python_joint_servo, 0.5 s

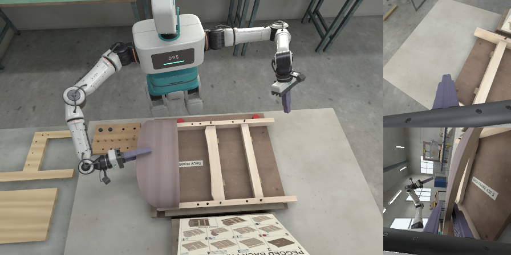R joints 91 48 -119 57 8 88 -20, 521 -200 1006, -12 98 -17, -3 -17 -98, 26. L joints 120 81 -101 110 -103 89 54, 483 476 1059, 45 22 -87, 45 -89 1, 0. Torso joints 340. Base. Camera 924 -89 1911, -47 11 -88, 23 97 0
right.servo_j([1.594, 0.835, -2.076, 0.993, 0.132, 1.528, -0.342])
right.gripper.move(0.026)
left.servo_j([2.100, 1.420, -1.758, 1.921, -1.806, 1.550, 0.934])
left.gripper.move(0.000)
torso.move(0.340)
base.move(0.000, 0.000, 0.000)

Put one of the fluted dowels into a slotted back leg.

right.servo_j([1.587, 0.836, -2.070, 0.950, 0.131, 1.570, -0.339])
right.gripper.move(0.041)
base.move(0.000, 0.000, -0.001)
